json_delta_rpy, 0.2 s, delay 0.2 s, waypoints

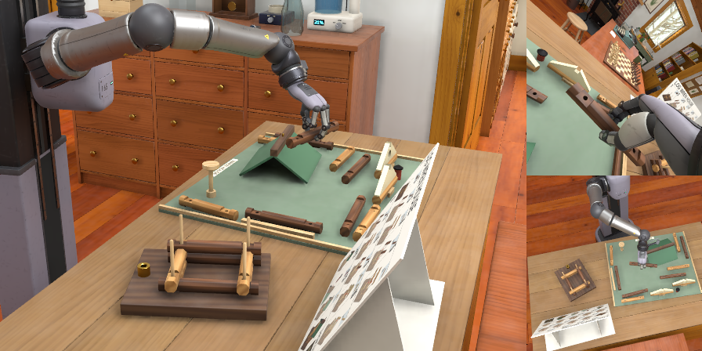R 637 -88 160, 0 0 -100, 85 -53 0, 15, tips 12 25 105, 20 53 106, 5 53 105, -8 35 48. Base. Camera 761 -1505 643, -15 91 -38, 99 17 2

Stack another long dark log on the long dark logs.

{"arm": {"position": {"x": -34.9, "y": -129.2, "z": 3.4}, "rotation": {"roll": -0.3, "pitch": 0.2, "yaw": -13.8}, "grip": 0.01, "thumb": {"thumb_x": 1.8, "thumb_y": 12.8, "thumb_z": -3.9}, "index": {"index_x": -0.9, "index_y": -6.6, "index_z": -1.7}, "middle": {"middle_x": -0.5, "middle_y": -5.6, "middle_z": -2.0}, "ring": {"ring_x": 0.0, "ring_y": 0.1, "ring_z": -0.1}}, "base": {"forward": 0.1, "left": -0.6, "turn_left": 0.0}}
